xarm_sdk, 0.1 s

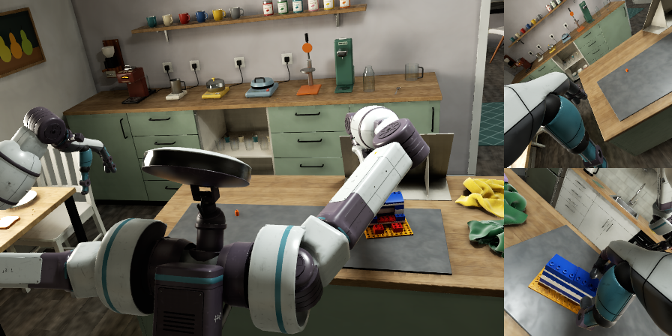R 783 -342 136, 0 1 -100, -97 -26 0, 25, tips 24 26 135, 25 89 136, 9 54 90. L 362 459 395, 0 0 -100, -100 1 0, 119, tips 21 14 152, 30 -130 154, 6 -130 154. Base. Camera -707 -433 962, 85 31 -42, 28 -95 -13
right.set_servo_cartesian([782.9, -342.5, 135.9, -179.9, 0.3, -75.0])
right.set_gripper_position(180)
right.move_thumb(23.9, 26.2, 135.4)
right.move_index(24.7, 89.2, 135.8)
right.move_middle(8.6, 54.4, 90.4)
left.set_servo_cartesian([361.5, 459.0, 394.7, -179.9, -0.1, -90.4])
left.set_gripper_position(850)
left.move_thumb(21.4, 13.5, 151.9)
left.move_index(29.9, -129.6, 153.6)
left.move_middle(5.8, -130.1, 154.5)
base.move(0.0, 0.0, 0.0)

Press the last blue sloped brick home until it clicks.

right.set_servo_cartesian([784.0, -342.5, 124.9, -179.6, 0.4, -75.0])
right.set_gripper_position(185)
right.move_thumb(23.9, 24.2, 133.4)
right.move_index(23.7, 92.2, 134.7)
right.move_middle(8.6, 54.4, 93.4)
left.set_servo_cartesian([361.2, 459.1, 394.7, -179.8, -0.1, -90.4])
base.move(-0.1, 0.2, 0.0)
